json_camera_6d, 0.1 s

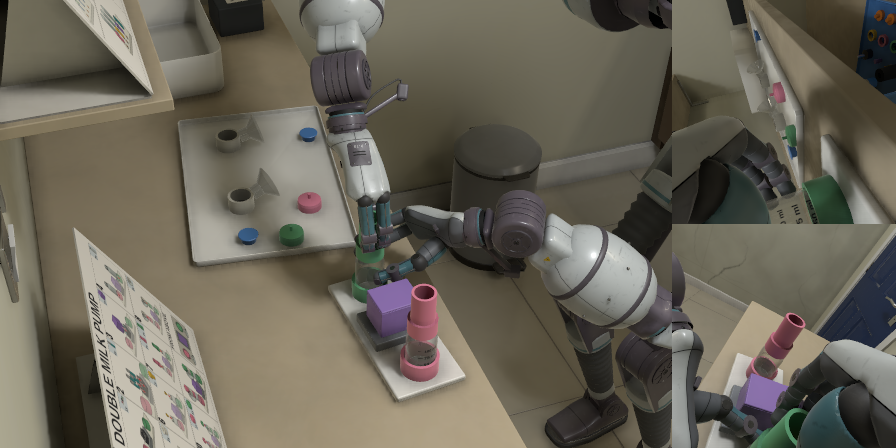R 57 11 1663, 5 78 62, 14 61 -78, 29, tips 22 33 153, 33 82 154, 8 83 154. L 65 65 1714, -84 54 -6, 42 58 -70, 41, tips 21 -26 153, 34 -88 155, 9 -88 154. Base. Camera 1213, -1 -77 -64
{"right": {"position": [0.057, 0.011, 1.663], "rotation": [0.988, -0.129, 0.081, 0.143, 0.610, -0.779], "gripper": 0.029, "thumb": [0.022, 0.033, 0.153], "index": [0.033, 0.082, 0.154], "middle": [0.008, 0.083, 0.154]}, "left": {"position": [0.065, 0.065, 1.714], "rotation": [0.345, 0.606, 0.716, 0.422, 0.582, -0.696], "gripper": 0.041, "thumb": [0.021, -0.026, 0.153], "index": [0.034, -0.088, 0.155], "middle": [0.009, -0.088, 0.154]}, "base": [0.000, 0.000, 0.000]}

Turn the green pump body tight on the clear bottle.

{"right": {"position": [0.057, 0.012, 1.664], "rotation": [0.995, -0.086, 0.040, 0.085, 0.618, -0.781], "gripper": 0.015, "thumb": [0.022, 0.044, 0.150], "index": [0.033, 0.078, 0.153], "middle": [0.008, 0.077, 0.152]}, "left": {"position": [0.064, 0.066, 1.713], "rotation": [0.344, 0.608, 0.715, 0.424, 0.579, -0.696], "gripper": 0.026, "thumb": [0.025, -0.062, 0.142], "index": [0.032, -0.069, 0.150], "middle": [0.008, -0.072, 0.149]}, "base": [0.000, 0.000, 0.000]}
